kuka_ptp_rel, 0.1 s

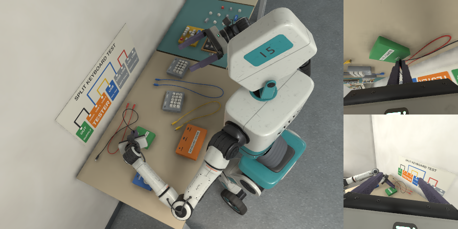R joints 70 16 -30 128 -116 77 28, 396 78 1204, 41 89 -20, 91 -42 -5, 128. L joints -12 57 26 108 -97 66 152, 489 421 853, 65 -36 -66, 48 88 -1, 9. Torso joints 273. Base. Camera -163 544 2017, 43 -25 -87, -69 -71 -14

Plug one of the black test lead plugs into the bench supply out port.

L: PTP_REL {A1 -0.85, A2 -1.23, A3 0.36, A4 -0.38, A5 0.20, A6 -0.61, A7 -1.51}
L: GRIP(0.0)
